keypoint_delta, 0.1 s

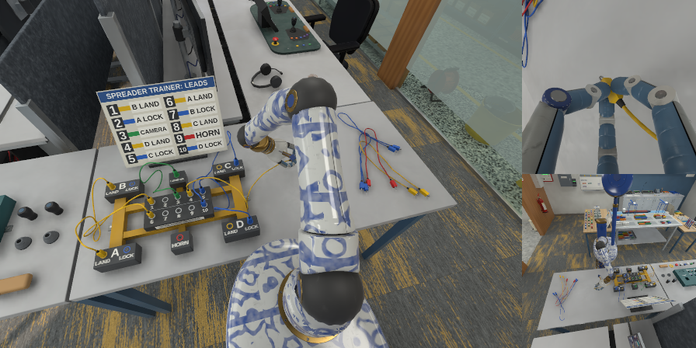R 126 723 592, 66 71 23, -68 70 -23, 5, tips 0 -7 144, 12 4 146, -12 4 146. Base. Camera 1584, 0 81 58, 100 0 0

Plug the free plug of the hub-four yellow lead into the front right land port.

R500496500496504499504497501t500505497i483495491m518495490 B500500500
